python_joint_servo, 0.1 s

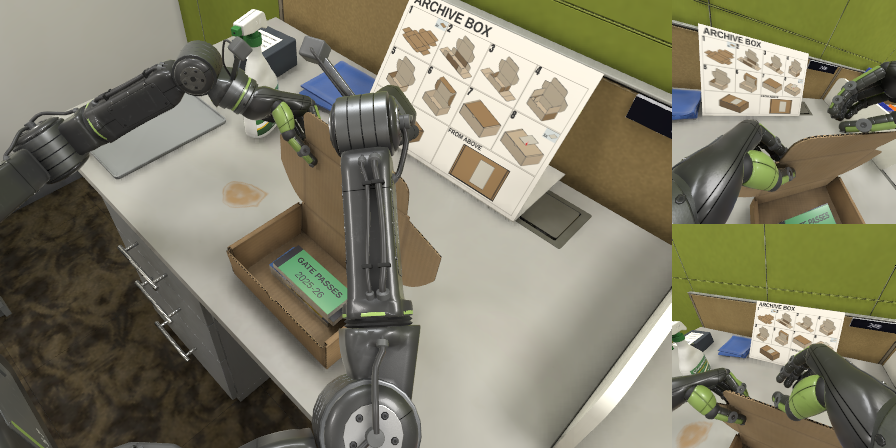R joints 96 19 -61 70 70 -69 61, 638 -1 287, 8 57 -82, 100 -1 9, 13, tips 16 34 124, 21 61 125, 4 62 125, -12 62 122, -28 64 109. L joints 77 33 -51 81 81 -63 61, 617 69 203, -7 -78 -62, -99 0 12, 4, tips 15 -35 126, 21 -52 126, 4 -56 125, -12 -52 122, -28 -56 110. Torso joints 231. Base. Camera 199 -419 781, 45 47 -76, 73 -68 1
right.servo_j([1.680, 0.337, -1.072, 1.224, 1.230, -1.210, 1.057])
right.gripper.move(0.013)
right.move_thumb(0.016, 0.034, 0.124)
right.move_index(0.021, 0.061, 0.125)
right.move_middle(0.004, 0.062, 0.125)
right.move_ring(-0.012, 0.062, 0.122)
right.move_little(-0.028, 0.064, 0.109)
left.servo_j([1.349, 0.582, -0.897, 1.412, 1.420, -1.107, 1.062])
left.gripper.move(0.004)
left.move_thumb(0.015, -0.035, 0.126)
left.move_index(0.021, -0.052, 0.126)
left.move_middle(0.004, -0.056, 0.125)
left.move_ring(-0.012, -0.052, 0.122)
left.move_little(-0.028, -0.056, 0.110)
torso.move(0.231)
base.move(0.000, 0.000, 0.000)

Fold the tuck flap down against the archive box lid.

right.servo_j([1.678, 0.352, -1.065, 1.270, 1.252, -1.254, 1.087])
right.gripper.move(0.028)
right.move_thumb(0.015, 0.024, 0.124)
right.move_index(0.021, 0.067, 0.125)
right.move_middle(0.004, 0.068, 0.125)
right.move_ring(-0.012, 0.068, 0.122)
right.move_little(-0.028, 0.070, 0.109)
left.servo_j([1.349, 0.580, -0.897, 1.407, 1.420, -1.106, 1.059])
left.gripper.move(0.000)
left.move_thumb(0.015, -0.037, 0.124)
left.move_index(0.021, -0.051, 0.125)
left.move_middle(0.004, -0.051, 0.125)
left.move_ring(-0.012, -0.051, 0.122)
left.move_little(-0.027, -0.052, 0.109)
